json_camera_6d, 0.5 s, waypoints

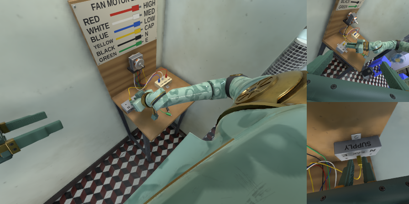R -101 -7 629, -60 1 80, -62 62 -48, 19. L -268 47 303, 57 -35 74, 81 12 -57, 110. Base. Camera 556, 0 -60 -80
{"right": {"position": [-0.101, -0.007, 0.629], "rotation": [0.502, 0.785, 0.363, -0.625, 0.619, -0.475], "gripper": 0.019}, "left": {"position": [-0.268, 0.047, 0.303], "rotation": [-0.108, -0.929, -0.355, 0.814, 0.123, -0.568], "gripper": 0.110}, "base": [0.000, 0.000, 0.000]}

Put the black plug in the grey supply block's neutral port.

{"right": {"position": [-0.054, -0.006, 0.607], "rotation": [0.577, 0.816, 0.036, -0.701, 0.517, -0.492], "gripper": 0.019}, "left": {"position": [-0.268, 0.047, 0.303], "rotation": [-0.108, -0.929, -0.355, 0.814, 0.123, -0.568], "gripper": 0.110}, "base": [0.000, 0.000, 0.000]}
